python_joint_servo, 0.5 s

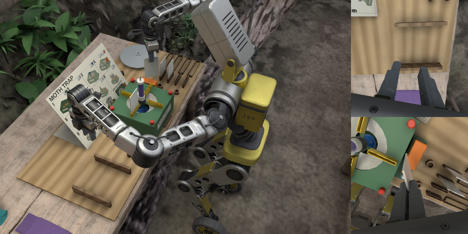R joints 121 23 -104 89 -62 90 23, 443 -74 279, -1 0 -100, 64 -77 0, 2. L joints 123 63 -108 80 -78 104 -89, 456 420 283, 0 0 -100, -97 25 0, 29. Torso joints 348. Base. Camera -113 1003 1289, 24 -60 -76, -92 -40 3
right.servo_j([2.104, 0.401, -1.816, 1.552, -1.078, 1.567, 0.396])
right.gripper.move(0.002)
left.servo_j([2.139, 1.097, -1.880, 1.390, -1.356, 1.811, -1.545])
left.gripper.move(0.029)
torso.move(0.348)
base.move(0.000, 0.000, 0.000)

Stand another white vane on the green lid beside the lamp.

right.servo_j([2.110, 0.148, -1.833, 1.253, -1.013, 1.587, 0.704])
right.gripper.move(0.000)
